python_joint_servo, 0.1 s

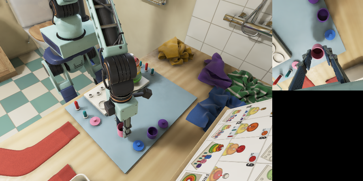R joints 7 46 -11 80 11 54 81, 598 -146 88, 1 0 -100, 98 -22 1, 40. Torso joints 364. Base. Camera 839 -351 634, -46 50 -74, 70 71 4
arm.servo_j([0.127, 0.806, -0.200, 1.403, 0.187, 0.943, 1.417])
arm.gripper.move(0.040)
torso.move(0.364)
base.move(0.000, 0.000, 0.000)

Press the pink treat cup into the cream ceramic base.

arm.servo_j([0.104, 0.689, -0.182, 1.603, 0.160, 0.868, 1.444])
arm.gripper.move(0.031)
